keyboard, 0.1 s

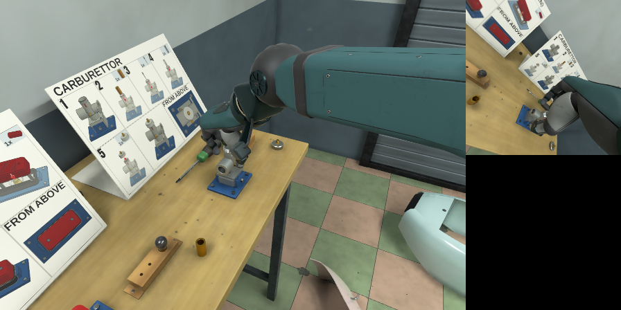R -16 357 471, 12 97 21, -77 -5 63, 26, tips 15 18 124, 16 73 125, 6 44 75. Base. Camera 549, -1 60 80, 100 1 0

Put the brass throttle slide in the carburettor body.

> a12 f16 s18 i2 q5 l1 x9 thumb 0 2 -1 index 0 -7 -1 middle 1 1 -2
